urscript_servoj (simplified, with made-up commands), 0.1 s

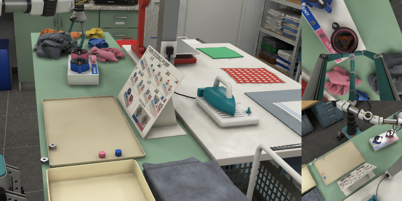R joints 85 -14 -79 31 -104 92 117, 625 194 125, 0 0 -100, -30 95 0, 20, tips 0 -15 199, 16 5 199, -13 11 199. Torso joints 414. Base. Camera 61 -1924 752, 41 82 -40, 91 -42 7
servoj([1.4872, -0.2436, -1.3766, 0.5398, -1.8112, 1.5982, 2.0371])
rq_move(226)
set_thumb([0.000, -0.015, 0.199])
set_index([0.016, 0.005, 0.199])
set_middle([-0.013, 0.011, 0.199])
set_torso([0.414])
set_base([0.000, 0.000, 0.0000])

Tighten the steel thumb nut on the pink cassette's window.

servoj([1.4862, -0.2470, -1.3678, 0.5366, -1.8185, 1.6035, 2.6298])
rq_move(247)
set_thumb([0.000, -0.001, 0.194])
set_index([-0.008, 0.004, 0.191])
set_middle([0.003, -0.006, 0.191])
set_base([0.000, 0.000, 0.0002])
